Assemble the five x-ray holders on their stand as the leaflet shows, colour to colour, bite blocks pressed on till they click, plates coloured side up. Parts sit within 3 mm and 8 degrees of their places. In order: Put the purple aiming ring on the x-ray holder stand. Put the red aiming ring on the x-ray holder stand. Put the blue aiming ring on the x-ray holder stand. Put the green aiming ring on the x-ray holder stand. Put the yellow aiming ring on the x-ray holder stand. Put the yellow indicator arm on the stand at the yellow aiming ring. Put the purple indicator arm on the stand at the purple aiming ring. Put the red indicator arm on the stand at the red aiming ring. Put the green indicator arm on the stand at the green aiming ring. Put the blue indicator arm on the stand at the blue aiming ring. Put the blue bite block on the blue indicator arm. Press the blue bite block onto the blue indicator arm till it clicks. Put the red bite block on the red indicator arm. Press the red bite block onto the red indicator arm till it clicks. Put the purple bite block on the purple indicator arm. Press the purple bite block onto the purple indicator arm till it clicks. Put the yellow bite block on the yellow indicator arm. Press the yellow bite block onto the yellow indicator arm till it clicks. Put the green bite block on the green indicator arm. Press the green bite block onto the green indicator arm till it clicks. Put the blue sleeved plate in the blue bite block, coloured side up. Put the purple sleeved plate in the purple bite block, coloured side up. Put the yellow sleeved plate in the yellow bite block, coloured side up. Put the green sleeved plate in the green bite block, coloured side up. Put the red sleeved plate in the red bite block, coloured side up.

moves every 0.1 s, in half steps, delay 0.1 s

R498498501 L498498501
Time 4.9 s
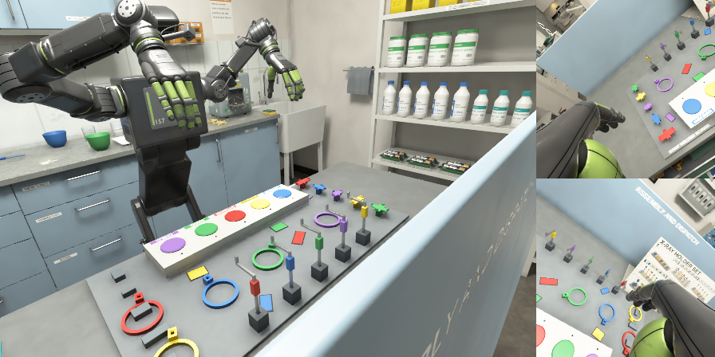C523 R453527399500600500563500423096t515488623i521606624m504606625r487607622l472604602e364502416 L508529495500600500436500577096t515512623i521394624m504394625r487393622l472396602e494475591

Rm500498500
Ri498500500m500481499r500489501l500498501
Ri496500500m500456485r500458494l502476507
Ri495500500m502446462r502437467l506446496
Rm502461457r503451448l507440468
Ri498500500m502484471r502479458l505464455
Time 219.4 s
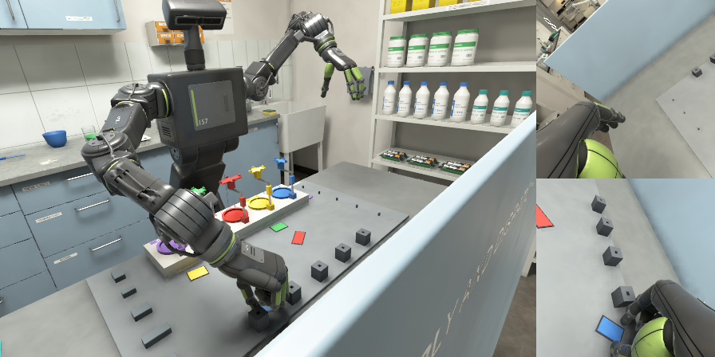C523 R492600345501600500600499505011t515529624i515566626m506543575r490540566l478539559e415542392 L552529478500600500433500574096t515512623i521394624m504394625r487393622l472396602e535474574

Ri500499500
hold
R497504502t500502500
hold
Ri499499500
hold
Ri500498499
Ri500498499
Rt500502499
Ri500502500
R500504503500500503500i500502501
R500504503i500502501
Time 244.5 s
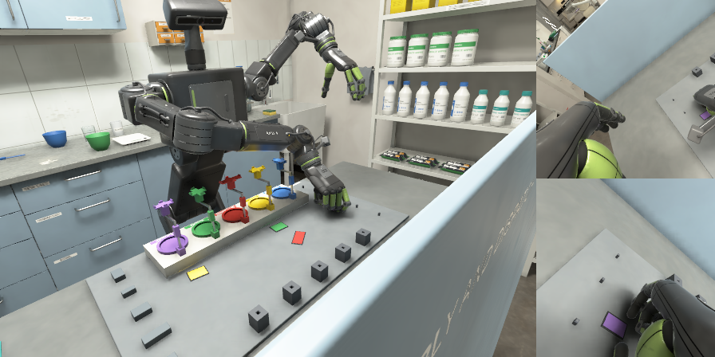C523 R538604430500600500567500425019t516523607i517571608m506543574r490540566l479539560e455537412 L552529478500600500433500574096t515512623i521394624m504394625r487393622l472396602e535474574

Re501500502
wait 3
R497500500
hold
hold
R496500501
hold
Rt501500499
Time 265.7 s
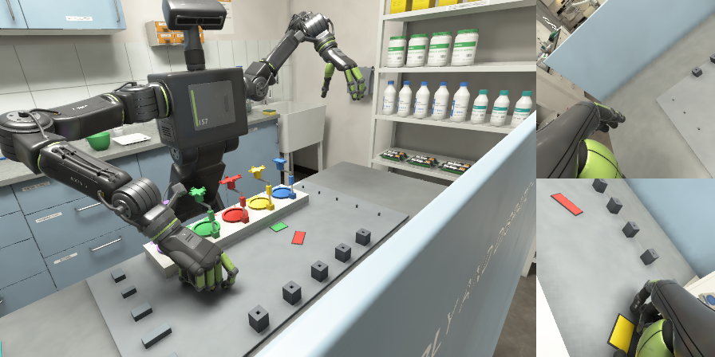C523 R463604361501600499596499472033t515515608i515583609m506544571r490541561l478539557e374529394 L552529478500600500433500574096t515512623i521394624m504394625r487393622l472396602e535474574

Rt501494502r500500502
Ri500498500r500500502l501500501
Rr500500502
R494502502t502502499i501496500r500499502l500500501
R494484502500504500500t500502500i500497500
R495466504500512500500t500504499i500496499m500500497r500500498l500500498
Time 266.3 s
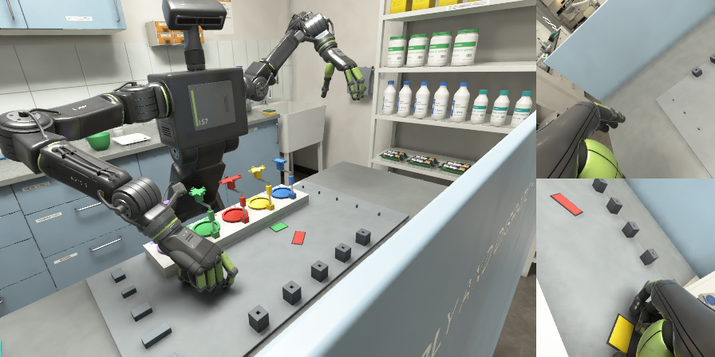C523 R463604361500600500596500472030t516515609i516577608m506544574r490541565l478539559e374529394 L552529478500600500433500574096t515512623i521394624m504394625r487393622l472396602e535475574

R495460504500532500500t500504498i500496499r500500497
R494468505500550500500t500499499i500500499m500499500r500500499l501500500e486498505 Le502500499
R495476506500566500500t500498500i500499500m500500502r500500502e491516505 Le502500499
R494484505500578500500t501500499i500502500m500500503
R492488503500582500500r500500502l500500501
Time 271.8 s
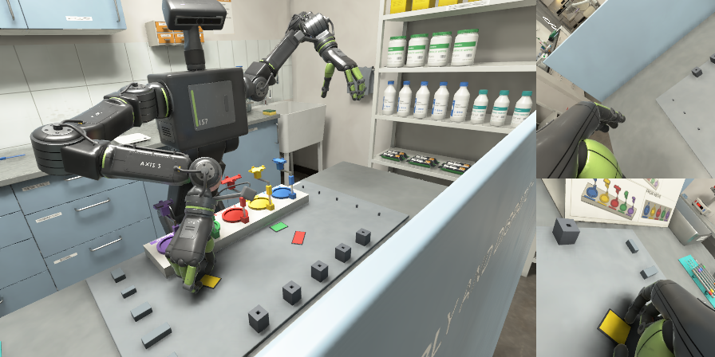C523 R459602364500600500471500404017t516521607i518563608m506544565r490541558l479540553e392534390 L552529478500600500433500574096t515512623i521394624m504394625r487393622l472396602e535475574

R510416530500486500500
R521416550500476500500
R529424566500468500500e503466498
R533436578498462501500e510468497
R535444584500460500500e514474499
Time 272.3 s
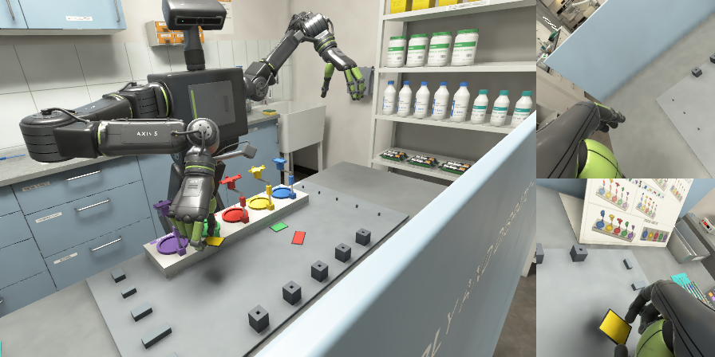C523 R465582375500600499491499400018t516521607i518563608m506545564r490542558l478541552e391526390 L552529478500600500433500574096t515512623i521394624m504394625r487393622l472396602e535475574

R536448586501460502500
R536450586501458502500
R536452586500458500500
R536456586500458500500
R537458587500456500500e541474501
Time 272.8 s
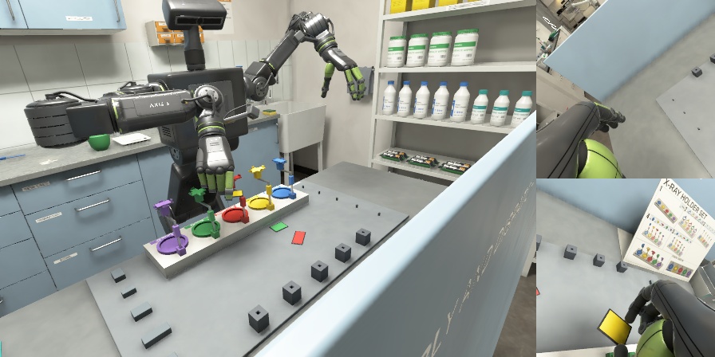C523 R475568398500600499529499404018t516521607i518563608m506545564r490542558l478541552e399521389 L552529478500600500433500574096t515512623i521394624m504394625r487393622l472396602e535475574

R537460587502456499500e544470504
R535468584502460499500
R533478578500462500500
R525498559500470500500
R514522535502484499500
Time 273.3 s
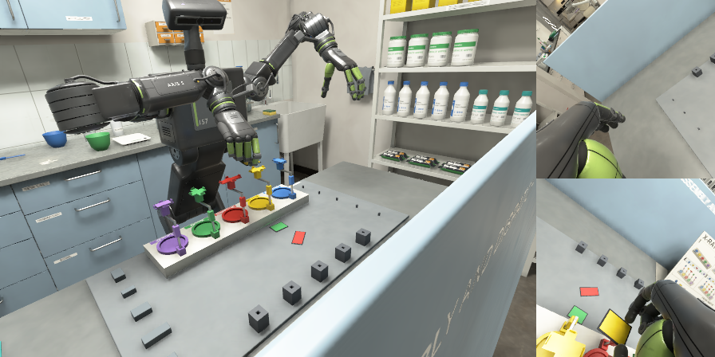C523 R485561420500600498563499422018t516521607i518563608m506545564r490542558l478541552e411516390 L552529478500600500433500574096t515512623i521394624m504394625r487393622l472396602e535475574

R504528515503494500500
R498514504
hold
hold
hold
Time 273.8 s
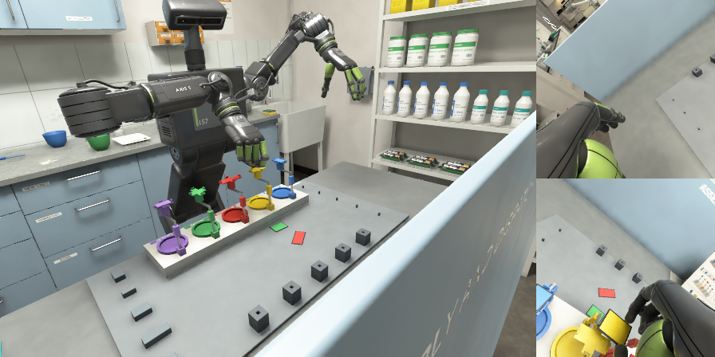C523 R486565423500600500566500425018t516521607i518563608m506545564r490542558l478541552e412518390 L552529478500600500433500574096t515512623i521394624m504394625r487393622l472396602e535475574

hold
hold
R496500498
hold
hold
hold
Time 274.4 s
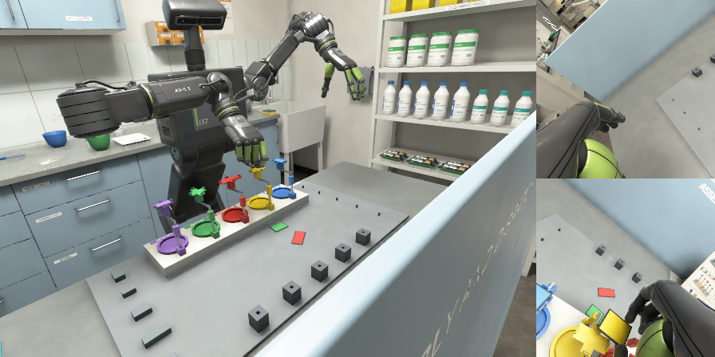C523 R486565423500600500566500425018t516521607i518563608m506545564r490542558l478541552e412519390 L552529478500600500433500574096t515512623i521394624m504394625r487393622l472396602e535475574

R497498510499494498500
R499498518497488500500
R499500521497486500500
R499502518499488498500
R498504517499490498500
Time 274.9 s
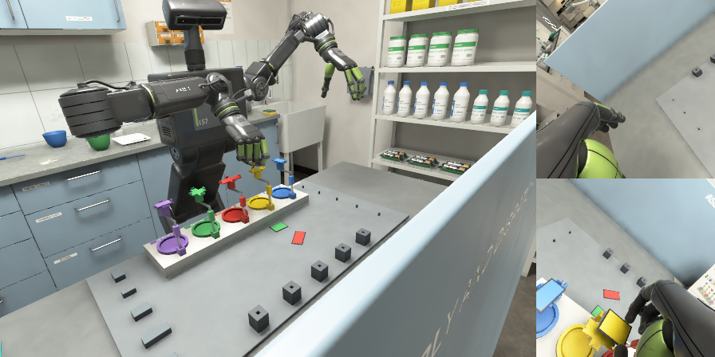C523 R486565427501600498573498431018t516521607i518563608m506545564r490542558l478541552e413519390 L552529478500600500433500574096t515512623i521394624m504394625r487393622l472396602e535475574

R498508514499492498500
R499510508
R497512502500498500500
R497512500
R497510500
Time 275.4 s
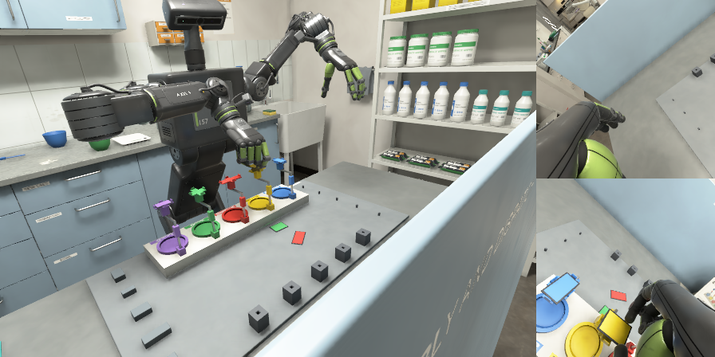C523 R486569428501600497575497434018t516521607i518563608m506545564r490542558l478541552e413521390 L552529478500600500433500574096t515512623i521394624m504394625r487393622l472396602e535475574

R498508501
R498506501
hold
R497498500
R496498498
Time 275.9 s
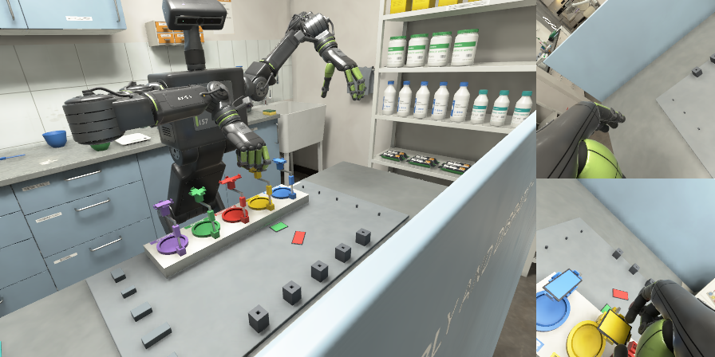C523 R486570428501600497575498434018t517521607i518563608m506545564r490542558l478541552e413522390 L552529478500600500433500574096t515512623i521394624m504394625r487393622l472396602e535475574

R493496498
hold
R497498500
hold
hold
Ri500497499
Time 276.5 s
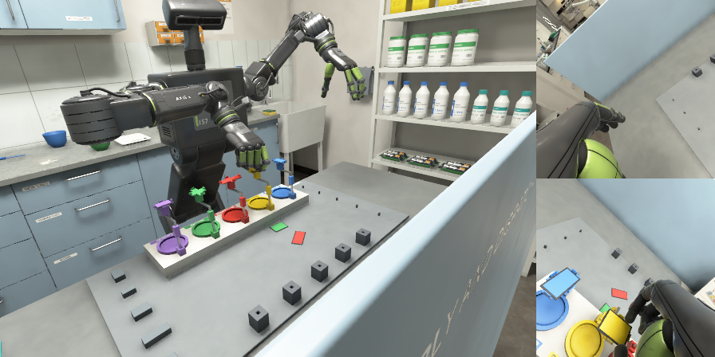C523 R486570428501600497575498434018t517521607i518563608m506545564r490542558l478541552e413522390 L552529478500600500433500574096t515512623i521394624m504394625r487393622l472396602e535475574

Rt500501500i500499500
Rt500499500i500501500
Rt499496500i500503500
Rt499494500i500505499
Rt500498500i499510500m500499504r500500503l500499503
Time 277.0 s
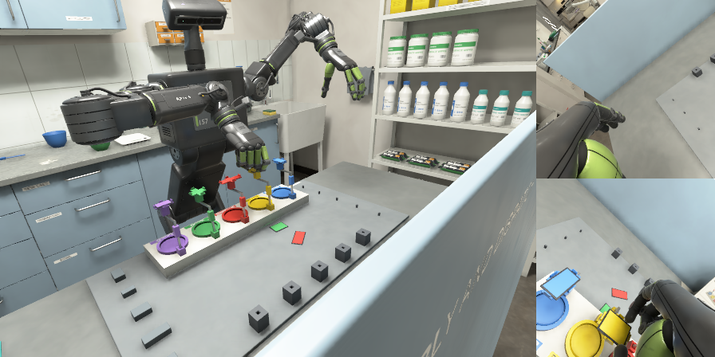C523 R486570428501600497575498434021t516519607i518565608m506545564r490542558l478541552e413522390 L552529478500600500433500574096t515512623i521394624m504394625r487393622l472396602e535475574

Rt501502500i499508500m500500506r500500504
Rt501503499m500500506r500499503
Rm500500505r500500502l500500502
Rm500499504r500500502
Rl500500502
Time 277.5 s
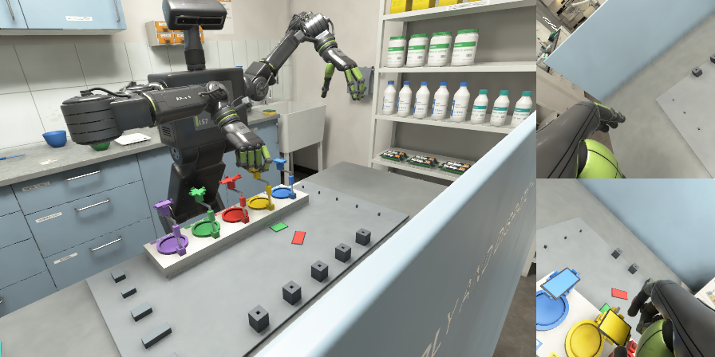C523 R486570428501600497575498434025t517519606i517574608m506544572r490541562l478540556e413522390 L552529478500600500433500574096t515512623i521394624m504394625r487393622l472396602e535475574

Rr500500502
Rr500500502l500500502
R498494501t499495502i499506502
R497478500500498500500t498494503r500500502l501500501
R500464497500490500500i499505502r500499502l501499501e488476501
R507466489500472500500e465482497
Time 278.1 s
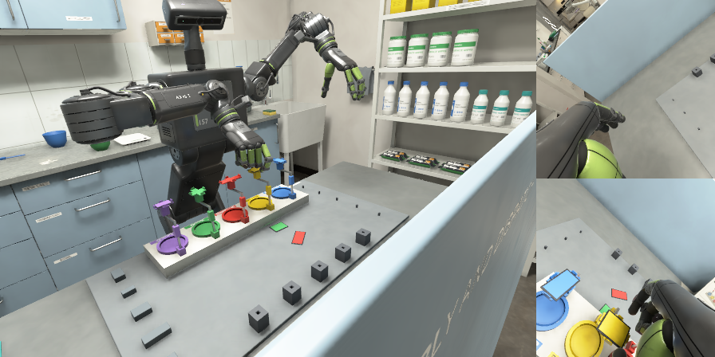C523 R486567428501600497576498435032t516514609i516579610m506543574r490541565l478540559e412519390 L552529478500600500433500574096t515512623i521394624m504394625r487393622l472396602e535475574

R514476479500452500500e442498494
R519490473501438502500e438508495
R523504467503430500500
R524516469503428500500
R526524468502428499500
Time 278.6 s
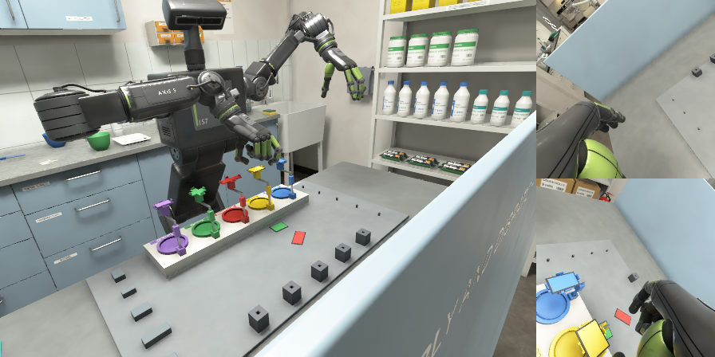C523 R491565421501600499598499481033t515513609i515580611m506543574r490540566l479539559e399522389 L552529478500600500433500574096t515512623i521394624m504394625r487393622l472396602e535475574

R525534470500432497500
R524544472499436498500
R522558473500438500500
R519570475500444500500
R514578482500456500500
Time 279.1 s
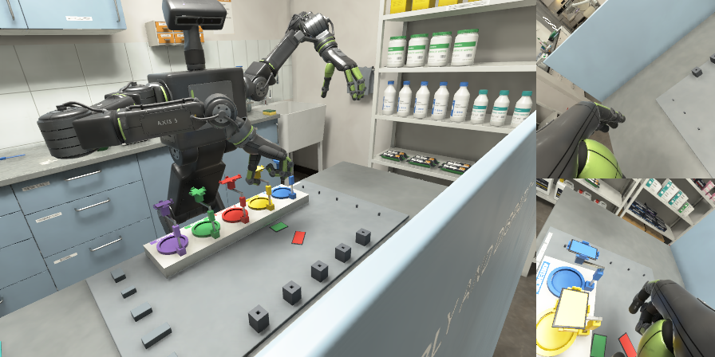C523 R498577414500600501592499540033t515513609i515580611m506543574r490540566l479539559e403532390 L552529478500600500433500574096t515512623i521394624m504394625r487393622l472396602e535475574

R509578488499470498500e525542506
R504568495499482498500e516530505
R500550497
R497526500
hold
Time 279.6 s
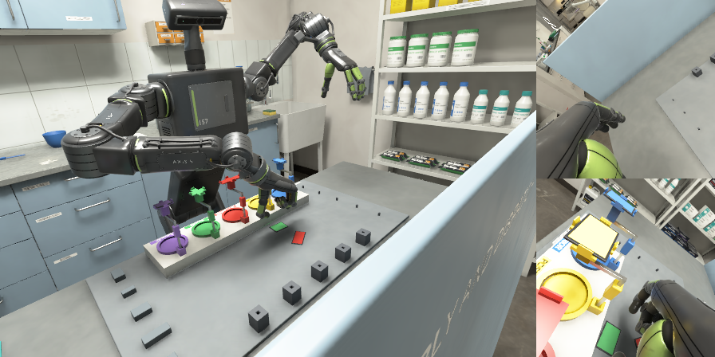C523 R500595411500600501582499557033t515513609i515580611m506543574r490540566l479539559e407539391 L552529478500600500433500574096t515512623i521394624m504394625r487393622l472396602e535475574

R498498501
hold
hold
hold
R499516498498500501500
R498532497
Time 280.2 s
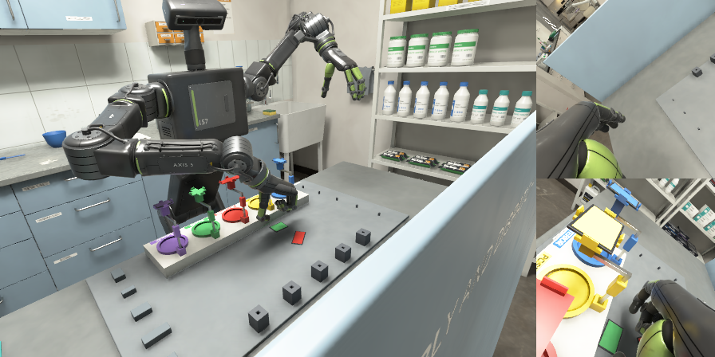C523 R500596411500600500582500557033t515513609i515580611m506543574r490540566l479539559e407540391 L552529478500600500433500574096t515512623i521394624m504394625r487393622l472396602e535475574

R499536498
R500530500
R498522501
R497514502
R497506500
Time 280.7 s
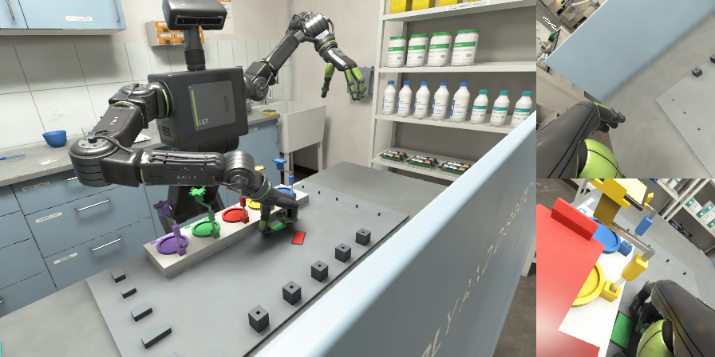C523 R500604411500600500582500557033t515513609i516580610m506543574r490540566l479539559e408544392 L552529478500600500433500574096t515512623i521394624m504394625r487393622l472396602e535475574

hold
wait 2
Rt502505498i501495498
R497502500
R496500501t501505498
Rt500503499i500495499
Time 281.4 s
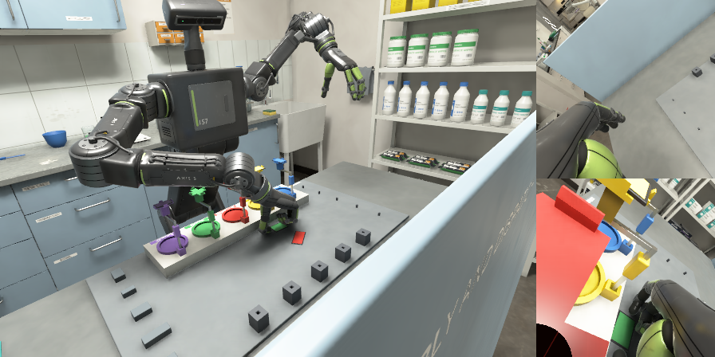C523 R500604410500600500582500557027t516518607i516576608m506543574r490540566l479539559e408544392 L552529478500600500433500574096t515512623i521394624m504394625r487393622l472396602e535475574

Rt500504500i500495500
Rt500504500i500495500
Ri501495500
Rt500499499i500498499
R500500500t500502498i501496498m500500498r500500497l500500499
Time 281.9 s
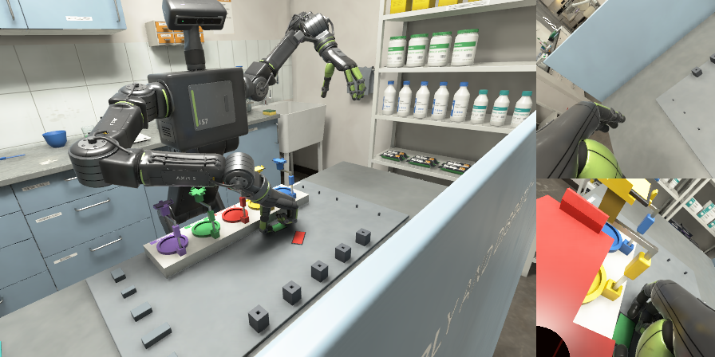C523 R500604411500600500582500557022t516520607i517571608m506543574r490540566l479539559e408544392 L552529478500600500433500574096t515512623i521394624m504394625r487393622l472396602e535475574

Rm500500497l501500497
R498500501t500505499i501495499m500500497r500500497
Rt500504499m500500497r500500497l501500497
R497502502m500500497r500500497
Rm500500497r500500497l500500498
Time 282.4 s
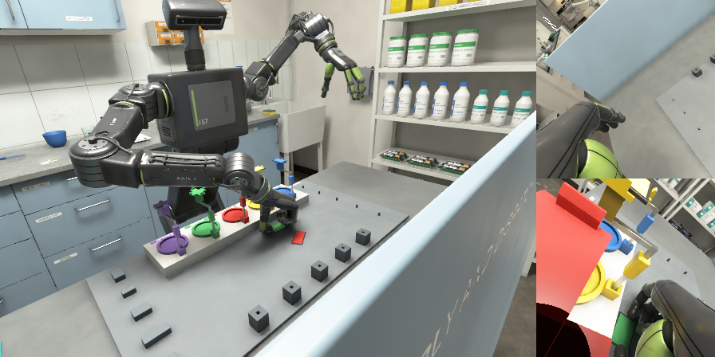C523 R500604410500600500582500557022t517520607i517571608m506543570r491540562l479539556e408544392 L552529478500600500433500574096t515512623i521394624m504394625r487393622l472396602e535475574

hold
R498500501m500500497r499501498l500501498
hold
hold
R498496501m500501499r500501499l500501499
R498490501
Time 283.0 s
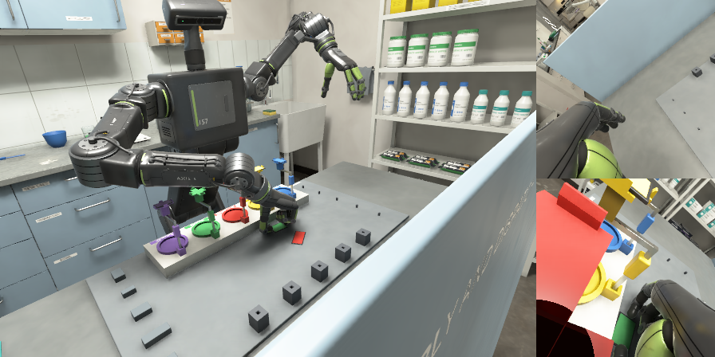C523 R500604410500600500582500557022t517520607i517571608m506544565r490541559l479540553e408544392 L552529478500600500433500574096t515512623i521394624m504394625r487393622l472396602e535475574

R505474504
R516460508500498500500
R549462518500492500500
R578474526500488500500
R592492530500488500500
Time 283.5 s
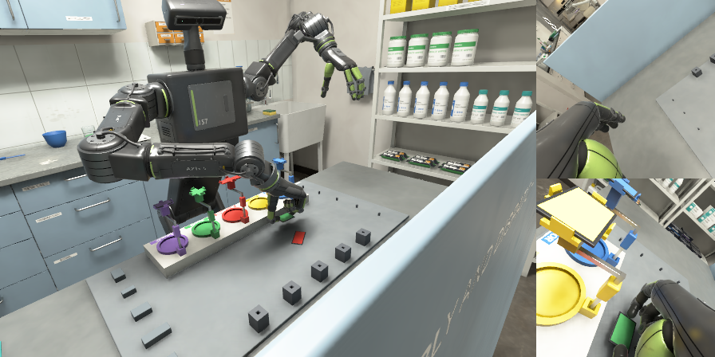C523 R510597414500600500579500561022t517521607i517571608m506544565r490541558l478541552e419542393 L552529478500600500433500574096t515512623i521394624m504394625r487393622l472396602e535475574

R585504528500490500500e592506530
R563512522499492498500e569506527
R539510515499494498500e547504522
R518508507
hold
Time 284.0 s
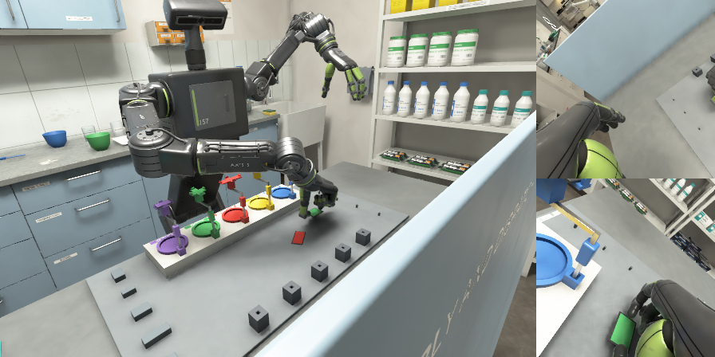C523 R526599419499600500575500567022t517521607i517571608m506544565r490541558l478541552e435543399 L552529478500600500433500574096t515512623i521394624m504394625r487393622l472396602e535474574

R497498500
hold
hold
hold
R498506501500498497500
R500512503
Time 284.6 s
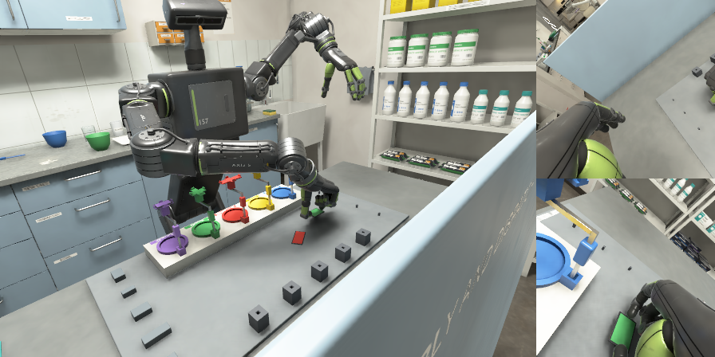C523 R526599419500600500575500567022t517521607i517571608m506544565r490541558l478541552e435544399 L552529478500600500433500574096t515512623i521394624m504394625r487393622l472396602e535474574

R500514503500498497500
R498510501
R498510501
R498508501
R497506500
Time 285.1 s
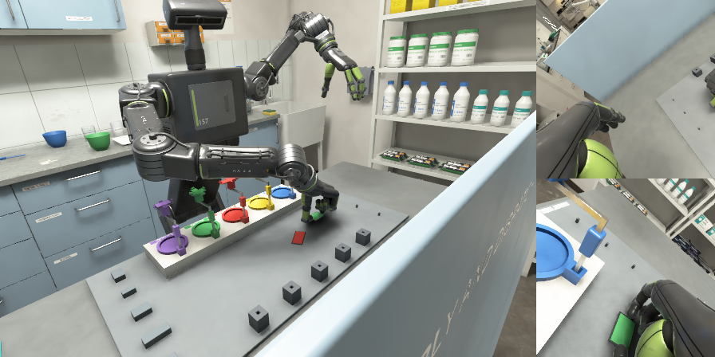C523 R526603419502600500574499568022t517521607i517571608m506544565r490541558l478541552e436546400 L552529478500600500433500574096t515512623i521394624m504394625r487393622l472396602e535474574

R497504500
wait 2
Rt500503499i501496498r500501499
Rt500501500i500498500r500501500
Rt500499500i500501500r500499500
Rt499497500i499503500r500499500
Rt498495501i499506500
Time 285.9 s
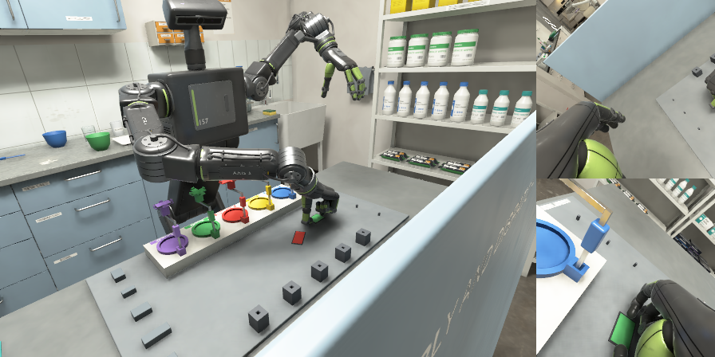C523 R526604419502600500574499568023t517520607i517572608m506544565r490541558l478541552e436547400 L552529478500600500433500574096t515512623i521394624m504394625r487393622l472396602e535474574

Rt499495501i498509500m500499504r500500503l500499503
Rt498497501i499508500m500500506r500500504l500499504
Ri500503500m500500506r500499503l500499502
Rt499498500i500499500m500500505r500500502l500500502
Rt500498500r500500502
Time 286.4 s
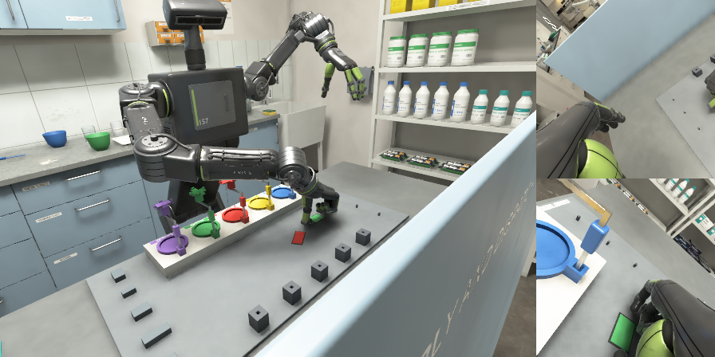C523 R526604419502600500574499568032t515516608i516581608m506544571r490541562l478540555e436546400 L552529478500600500433500574096t515512623i521394624m504394625r487393622l472396602e535474574

Rt501498500m500500502r500500502
Rr500500502l500500502
Rr500500502
R496496501t501503499i500496499r500500502l501499503
R493480498502502499500t501503500i501497500l501499501
R487460493502508499500t501504499i501496499m500500497r500500497l501500498
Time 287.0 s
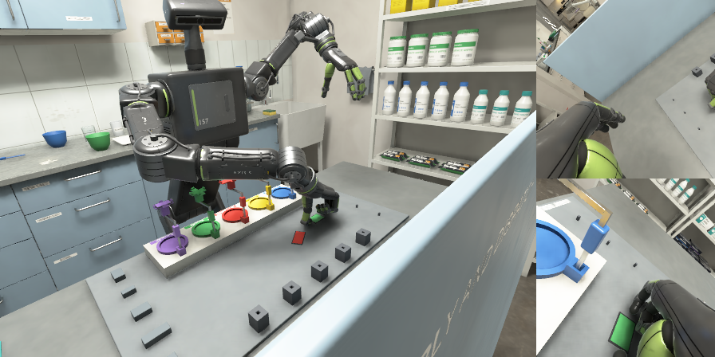C523 R526603419502600500574499567028t516517607i516577608m506544574r490541566l479539559e435546400 L552529478500600500433500574096t515512623i521394624m504394625r487393622l472396602e535474574

R473448478500524500500t501505499i501496499
R456448466500540500500t500500499i500499500m500500501r500500501l500500501e437460465
R448452459500552500500t500499500r500500502l500500502e425452465
R448458459502560499500e426460473
R455464464503570500500i500501500r500500501l500500501e437460481
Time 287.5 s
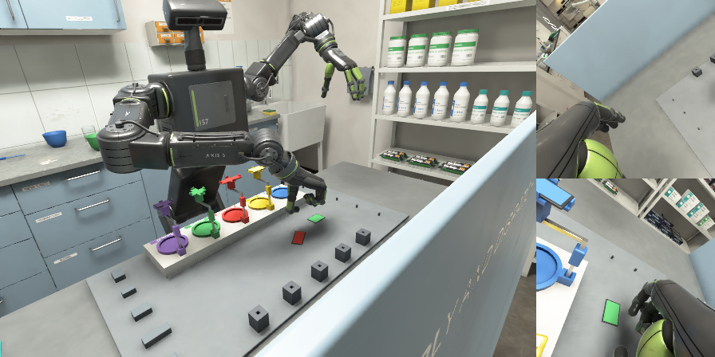C523 R516590410502600499594498534025t516519606i517575608m506544574r490541565l479539559e418536392 L552529478500600500433500574096t515512623i521394624m504394625r487393622l472396602e535475574

R465476474503574500500e456472489
R483488491501576502500e483506498
R500496503501578502500e514520505
R518512517501578502500
R532518528500576500500
